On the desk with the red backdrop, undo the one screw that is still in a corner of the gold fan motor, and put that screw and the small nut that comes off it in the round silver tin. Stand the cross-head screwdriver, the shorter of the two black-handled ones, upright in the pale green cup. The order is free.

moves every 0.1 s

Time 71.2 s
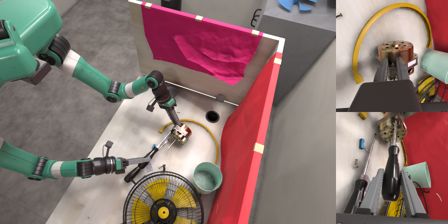C559 R475722322587541527549421462032e363715310 L508723363540581458564442449016e432702397

R498501500528500535500
R498501500528500536500
R498500500528500536500
R498500501528500536500
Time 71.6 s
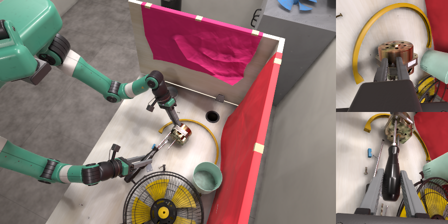C559 R474723322569560542571458444032e378710306 L508723363540581458564442449016e432702397

R498499501528500535500
R499499501528500535500
R499499501528500535500
R499498502528500535500
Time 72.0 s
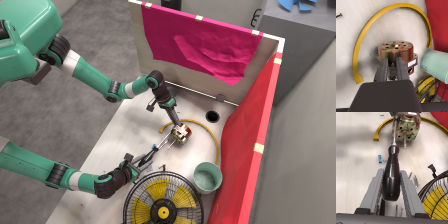C559 R474723323545565561578504438032e392702299 L508723363540581458564442449016e432702397

R499498501528500534500
R500498501524500529500
R500499501519500524500
R500499501512500515500
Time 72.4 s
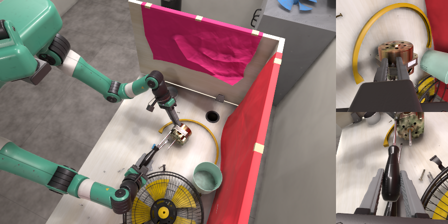C559 R474722324524558578571544445032e403690293 L508723363540581458564442449016e432702397

hold
hold
hold
hold
hold
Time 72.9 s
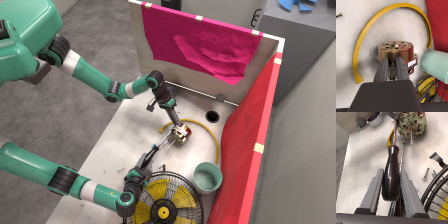C559 R474722324521555581567552447032e405687292 L508723363540581458564442449016e432702397

R500500499
R501501499
R501501498
R502501498
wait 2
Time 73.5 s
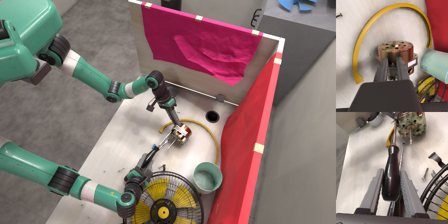C559 R474723324520555581567552447032e405686291 L508723363540581458564442449016e432702397

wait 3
R501500500
R501500501
R502500502 L500503497
R504500503 L499503497
